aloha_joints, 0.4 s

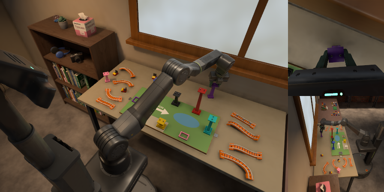R joints 19 71 22 11 77 -47, 800 -278 914, 23 11 -97, 44 -90 0, 42. Torso joints 437. Base. Camera -216 -359 1706, 61 39 -70, 52 -86 -2
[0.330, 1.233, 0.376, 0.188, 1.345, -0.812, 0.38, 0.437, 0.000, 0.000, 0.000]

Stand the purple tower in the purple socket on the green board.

[0.321, 1.204, 0.399, 0.186, 1.351, -0.802, 0.29, 0.437, 0.000, 0.000, 0.000]
